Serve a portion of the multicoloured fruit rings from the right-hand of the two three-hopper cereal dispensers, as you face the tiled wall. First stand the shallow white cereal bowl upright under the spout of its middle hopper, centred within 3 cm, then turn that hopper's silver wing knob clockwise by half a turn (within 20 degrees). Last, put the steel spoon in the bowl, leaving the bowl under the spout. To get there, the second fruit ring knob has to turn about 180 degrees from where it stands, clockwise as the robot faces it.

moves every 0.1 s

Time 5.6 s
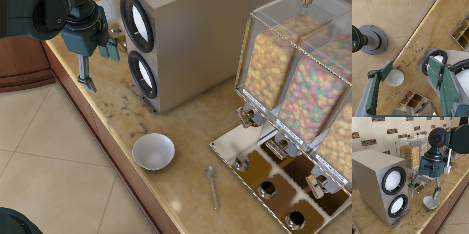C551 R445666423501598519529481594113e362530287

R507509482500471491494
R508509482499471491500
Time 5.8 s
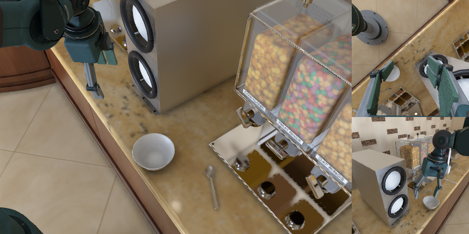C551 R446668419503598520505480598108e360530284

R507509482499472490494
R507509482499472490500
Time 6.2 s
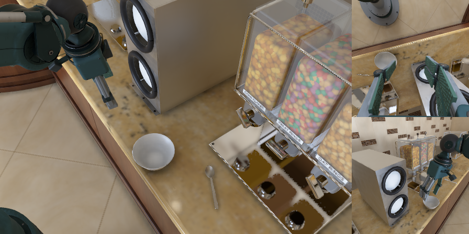C551 R450672411508597522460483590095e355532281

R508509482498472490493
R508509482497472490500
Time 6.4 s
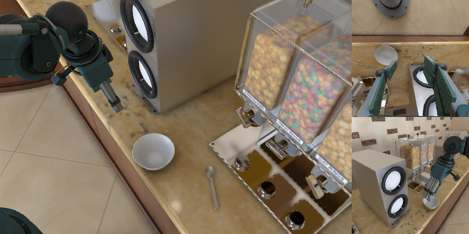C551 R451674406510597523439488579088e352533279

R507509482496472489494
R507509483496473489500
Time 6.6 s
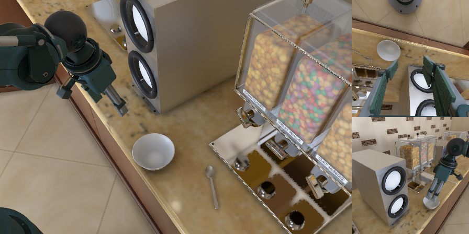C551 R453676403513596523423495563082e350533278

R507509482496473489494
R508509482496473489500
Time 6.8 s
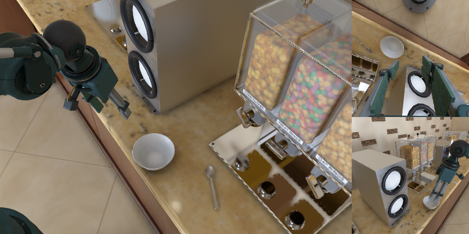C551 R455678399516596524411503545076e347534277

R508509481495473489493
R508510482494473489500
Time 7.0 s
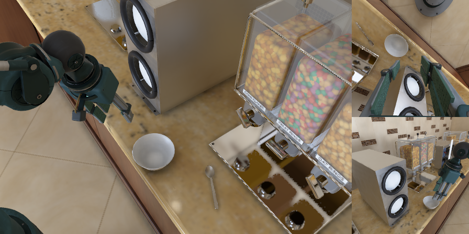C551 R456680394518595524404512525069e344535276

R507509482494473489494
R507509482493473489500
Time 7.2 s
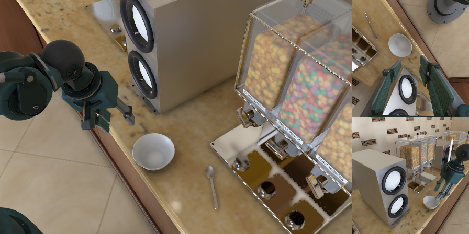C551 R458682390520595525402520503063e341536276

R507509482493474489493
R508509483493474489500
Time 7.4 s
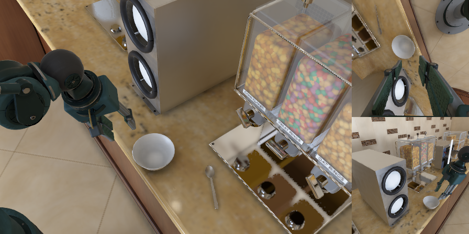C551 R460684386523594525406528481056e339536276

R508509482492474489496
R507508484492477490500
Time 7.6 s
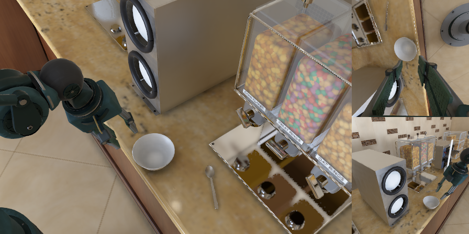C551 R461686383525594524412532466052e337537276

R505507486493481491500
R504505490495486493500
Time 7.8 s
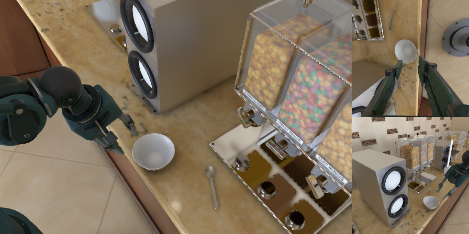C551 R462688380528593524423537448052e335537276

R503503493496491496500
R502502496497495498500
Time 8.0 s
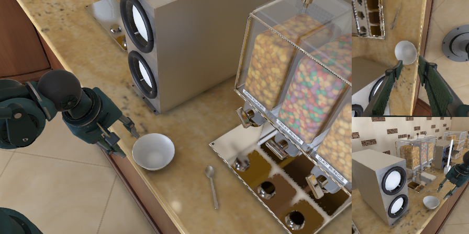C551 R463688378529593524427537443052e334538277

hold
hold
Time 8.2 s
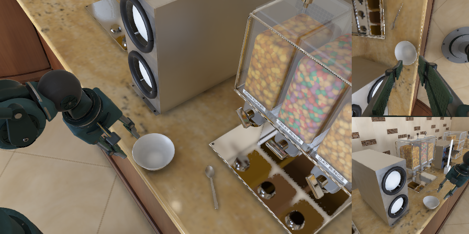C551 R463688378529593523427537442052e334538277

hold
R500502500e500503499
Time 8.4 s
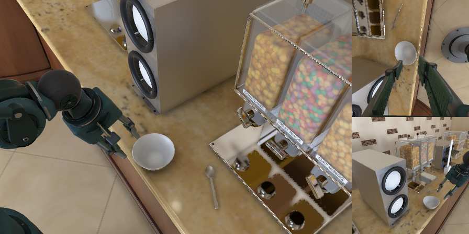C551 R463688378529593523427537442052e335538277

R500509500e500509499
R500517500e500516500
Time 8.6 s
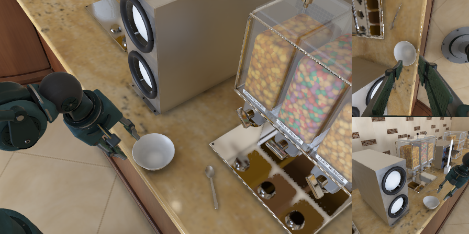C551 R463691378529593523427537442052e335539277

R500522500e502519501
R500525500e503519502
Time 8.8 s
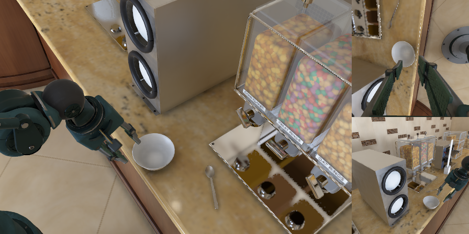C551 R463697378529593523427537442052e335543277

R500524500e503519502
R500520500e500520499
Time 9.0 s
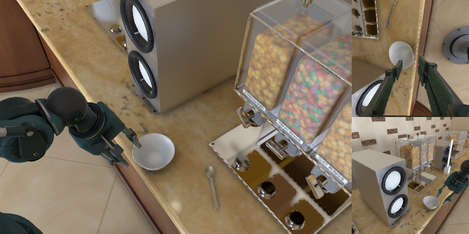C551 R463702378529593523427537442052e336548278

R499518500e499521498
R500517500e497522497
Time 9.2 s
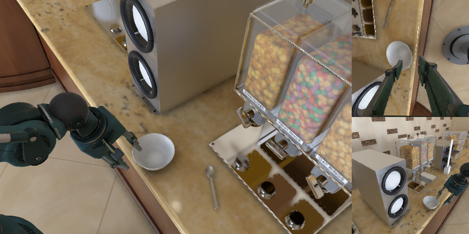C551 R463706378529593523427537442052e336552278

R500512500e494522495
R500505500
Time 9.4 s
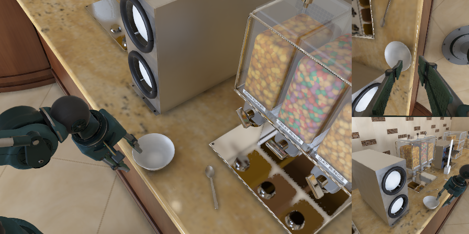C551 R463708378529593523427537442052e335557277

hold
hold
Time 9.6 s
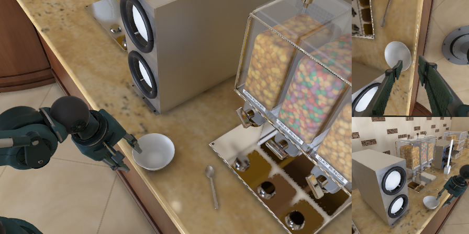C551 R463708378529593523427537442052e334558276

hold
hold
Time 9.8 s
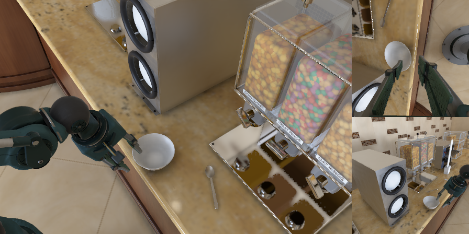C551 R463708378529593523427537442052e335558277

R501505501
R503510502500500500495
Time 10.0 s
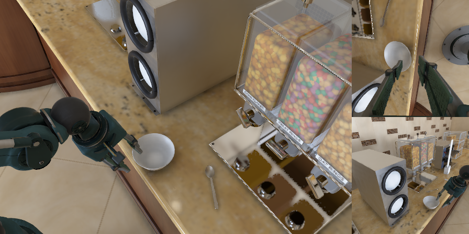C551 R463710379529593523427537442052e336557277

R505517503
R506522504500501500487
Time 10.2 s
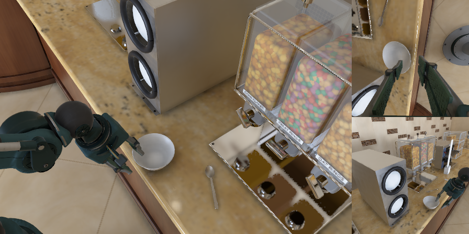C551 R465714379529593523427538443050e340555281

R507524506
R506522505499500500492
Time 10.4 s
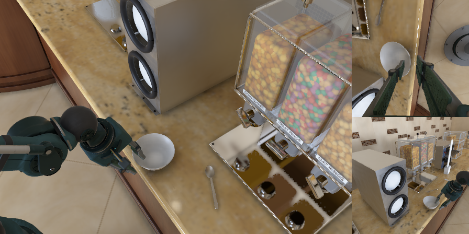C551 R466718380530593523427538443039e347552287

R505516504
R503509502
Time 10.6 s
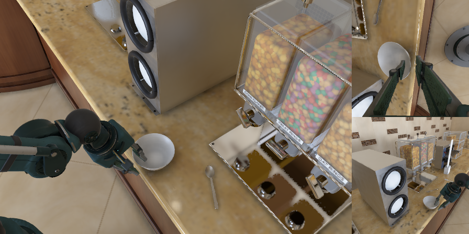C551 R467723381530593523427538443035e354550291

hold
R500501500
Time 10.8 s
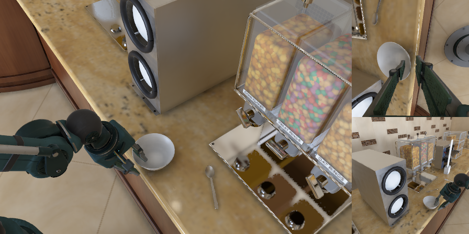C551 R467723381530593523427538443035e355550293

R500500500500500501465
hold
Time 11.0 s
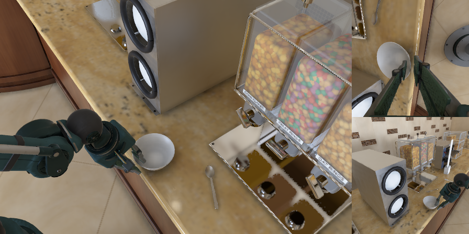C551 R467723381529593523427537443013e355550293

hold
hold
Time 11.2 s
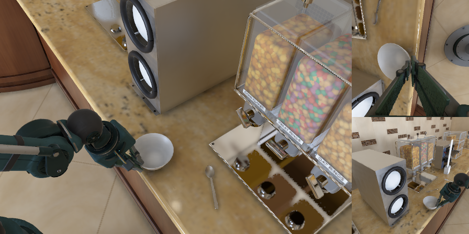C551 R467723381529593523427537443005e355550293

hold
hold
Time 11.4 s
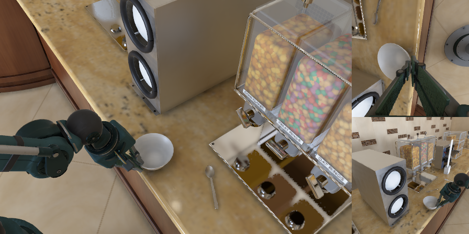C551 R467723381529593523427538443005e355550293

R501496500
R503489500
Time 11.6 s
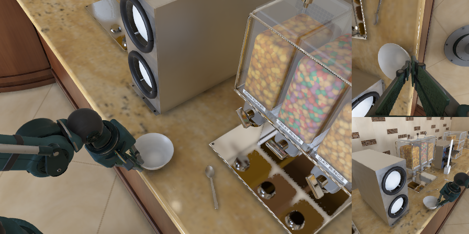C551 R468722381529593523427537443005e354550292

R508482499
R515478496500501499500
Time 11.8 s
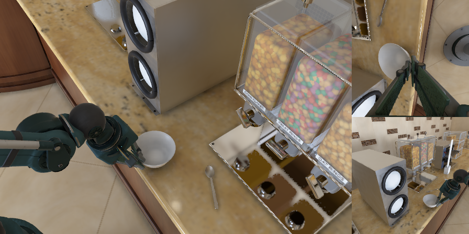C551 R470717381528593522426536443005e351551290

R528483493501503498500
R540491491501504498500
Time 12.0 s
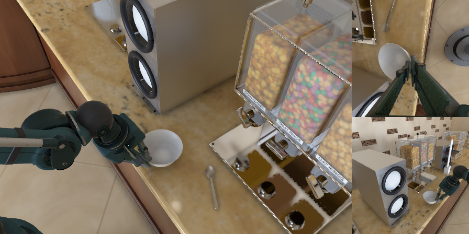C551 R477714379529593523425537445005e350551291

R548497490500504498500
R551499488499504498500
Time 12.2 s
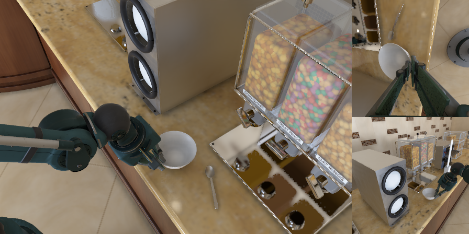C551 R488713377529593523424537446005e355549298

R552501487499504498500
R552501487499504497500
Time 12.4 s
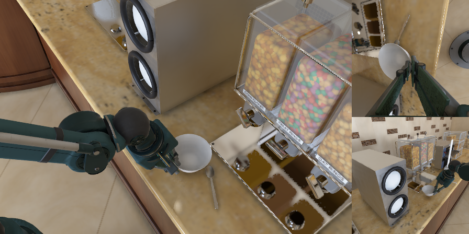C551 R499714374530593523423538448005e363547304

R553500488499503497500
R552500488499502497500
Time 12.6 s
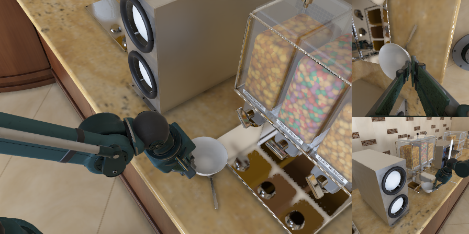C551 R511713371531592523423539449005e372547309

R552501487
R552500487500501497500
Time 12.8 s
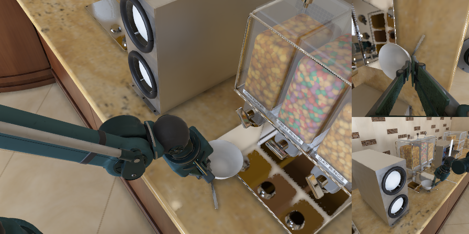C551 R523714368532592523423539450005e381547312

R552500488500501497500
R551501488500501497500
